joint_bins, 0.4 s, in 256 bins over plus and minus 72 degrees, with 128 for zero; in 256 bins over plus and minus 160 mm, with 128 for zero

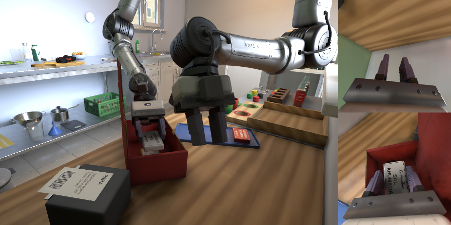R joints 15 27 -78 84 -27 -15 -122, 338 -17 88, 48 64 -60, 80 -61 0, 54. L joints 2 9 -28 98 -23 -91 -100, 424 194 188, 32 43 -85, -80 60 1, 28. Torso joints 644. Camera 706 319 346, -75 -56 -36, -61 79 3

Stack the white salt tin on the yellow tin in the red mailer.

122 121 137 113 118 139 129 132 128 128 128 128 128 128 128 75 128
